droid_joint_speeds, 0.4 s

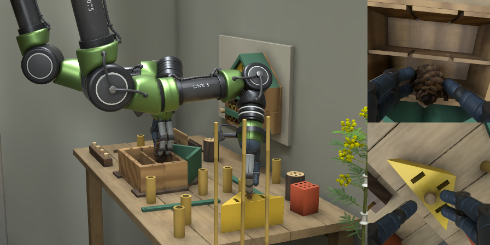R joints 15 4 91 -33 -110 -69, 439 -363 108, 5 5 -100, 68 73 8, 30, tips 0 -24 145, 12 23 147, -12 23 147. L joints -32 7 84 -36 -106 -74, 448 58 97, -3 -2 -100, 18 98 -2, 36, tips 0 27 145, 12 -27 146, -12 -26 147. Torso joints 828. Base. Camera -424 -1413 555, 53 82 -22, 84 -55 -1

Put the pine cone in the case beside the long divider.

[0.00, 0.00, 0.00, 0.00, 0.00, 0.00, 0.77, 0.000, 0.000, 0.000, 0.000, 0.000, 0.000, 0.000, 0.000, 0.000, 0.00, 0.04, -0.32, 0.03, 0.22, 0.16, 0.83, 0.000, 0.000, 0.000, 0.000, 0.000, 0.000, 0.000, 0.000, 0.000, 0.000, 0.000, 0.000, 0.000]
